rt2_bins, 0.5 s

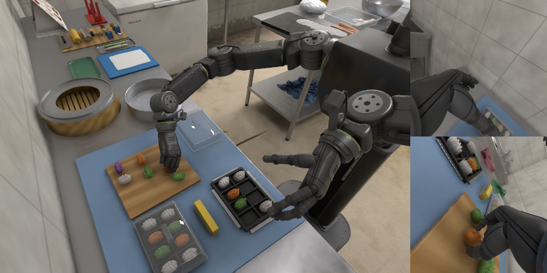R 596 -272 47, 35 0 -94, 9 100 3, 21, tips 13 16 105, 13 63 106, 5 36 62, -8 33 56, -18 33 50. L 545 59 315, 65 -59 -48, -61 -78 14, 81, tips 13 10 103, 18 -89 104, 3 -90 105, -11 -90 102, -24 -88 86. Camera 772 182 671, -40 -57 -72, -82 57 0

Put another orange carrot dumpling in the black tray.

0 128 128 128 128 128 128 224 128 134 129 128 121 129 128 128 128 128 128 128 128 128 128 128 128 128 128 128 128 0 128 128 128 128 128 128 128 128 128 128 128 128 128 128 128
